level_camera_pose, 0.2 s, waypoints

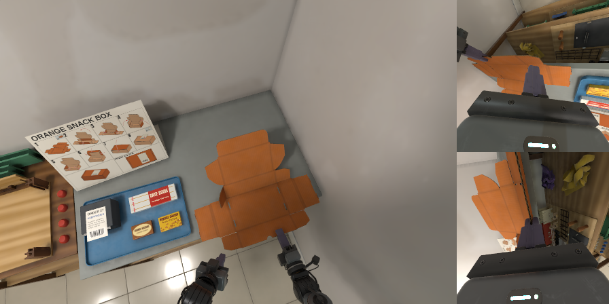R 207 953 33, -27 37 89, 11 93 -35, 3. L -23 882 -58, 30 85 44, -95 22 21, 0. Base. Head 12 68. Camera 976, 0 93 38, 100 0 0
R552738258473537589511593465003 L494721236530585544405522521000 B500500500 E500500

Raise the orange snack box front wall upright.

R551735260476560577518580443000 L494720236530585544405523521000 E499500
